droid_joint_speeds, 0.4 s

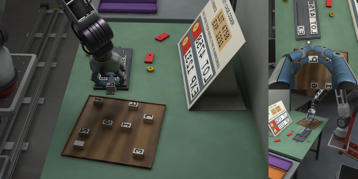R joints 22 18 126 36 46 -46, 721 -54 97, 10 41 -90, 99 -7 8, 6, tips 18 -13 144, 18 10 143, -18 20 146, -18 -21 146. Torso joints 355. Camera 857 -1201 927, -4 80 -60, 100 5 -1

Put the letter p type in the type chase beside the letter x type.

[-0.51, -0.22, 0.37, 0.34, -0.33, 0.00, 0.95, 0.000, 0.000, 0.000, 0.000, 0.000, 0.000, 0.000, 0.000, 0.000, 0.000, 0.000, 0.000, 0.000]
